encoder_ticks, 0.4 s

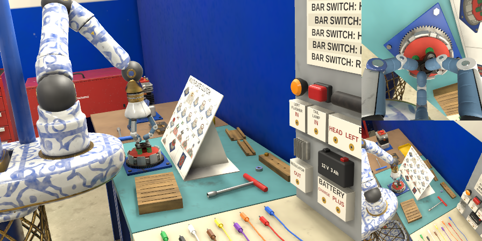R joints -88 39 -56 134 59 37 48, 315 203 887, 1 0 -100, 46 -89 1, 15, tips 0 -16 133, 14 7 132, -14 8 132. Torso joints 576. Base. Camera 104 -1188 1355, 24 93 -28, 96 -28 -9
1052,2493,1412,3575,2722,2467,2598,15,0,-16,133,14,7,132,-14,8,132,576,0,0,2048

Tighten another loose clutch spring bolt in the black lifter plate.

1164,2438,1528,3552,2603,2407,2134,16,0,-16,133,14,7,132,-13,9,132,576,0,0,2048
